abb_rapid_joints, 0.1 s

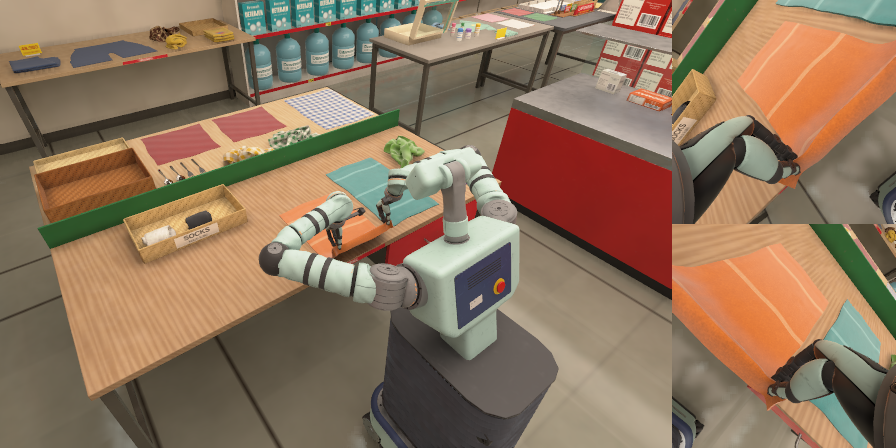R joints 106 59 -75 120 -130 103 -126, 475 -89 852, -36 0 -93, 93 0 -36, 0, tips 14 32 106, 18 44 106, 7 43 106. L joints 96 67 -65 123 115 -107 113, 476 138 851, -36 0 -93, -93 0 36, 0, tips 13 -29 105, 18 -41 105, 6 -42 105. Torso joints 110. Base. Camera -363 749 1814, 62 -45 -64, -58 -81 0
T_ROB_R: MoveAbsJ [106.2,59.1,-75.0,120.3,-130.1,102.7,-126.3], vmax, fine, tool0;
T_ROB_R: g_MoveTo 0.0;
T_ROB_R: Set_thumb [14.3,31.6,105.5];
T_ROB_R: Set_index [18.4,43.7,105.9];
T_ROB_R: Set_middle [6.6,43.4,105.6];
T_ROB_L: MoveAbsJ [96.2,66.6,-65.1,123.5,114.7,-107.2,113.0], vmax, fine, tool0;
T_ROB_L: g_MoveTo 0.2;
T_ROB_L: Set_thumb [12.6,-29.0,105.0];
T_ROB_L: Set_index [17.8,-41.3,105.2];
T_ROB_L: Set_middle [5.7,-42.4,104.6];
Set_torso [110.3];
Set_base [0.0,0.0,0.0];

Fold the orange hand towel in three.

T_ROB_R: MoveAbsJ [106.3,57.9,-75.4,114.1,-127.6,101.8,-131.0], vmax, fine, tool0;
T_ROB_R: Set_thumb [16.9,67.0,86.5];
T_ROB_R: Set_index [15.0,21.4,93.9];
T_ROB_R: Set_middle [4.0,32.3,99.0];
T_ROB_L: MoveAbsJ [96.3,64.6,-65.1,117.5,115.7,-107.4,108.8], vmax, fine, tool0;
T_ROB_L: g_MoveTo 0.0;
T_ROB_L: Set_thumb [17.2,-63.4,87.7];
T_ROB_L: Set_index [15.0,-19.1,93.5];
T_ROB_L: Set_middle [4.4,-33.5,99.9];
Set_base [0.2,0.0,0.0];
